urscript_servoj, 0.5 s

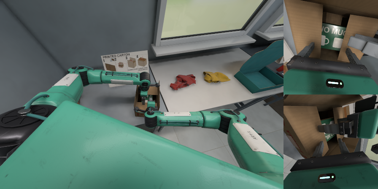R joints 57 11 -108 112 -4 -87 8, 464 88 940, 78 22 -58, 56 15 81, 50. L joints 58 39 -84 107 62 -84 -7, 506 152 920, 1 0 -100, -96 -26 -1, 110. Torso joints 787. Base. Camera 121 27 1565, 52 20 -83, 36 -93 0
servoj([0.9880, 0.2001, -1.8783, 1.9478, -0.0746, -1.5263, 0.1383]) # right
rq_move(139) # right
servoj([1.0176, 0.6776, -1.4592, 1.8617, 1.0830, -1.4587, -0.1179]) # left
rq_move(0) # left
set_torso([0.787])
set_base([0.000, 0.000, 0.0000])

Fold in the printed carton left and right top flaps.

servoj([1.0151, 0.3183, -1.8678, 2.2376, 0.0942, -1.5349, 0.1000]) # right
rq_move(138) # right
servoj([1.0155, 0.6770, -1.4588, 1.8555, 1.0920, -1.4582, -0.1234]) # left
set_base([0.000, 0.000, -0.0004])
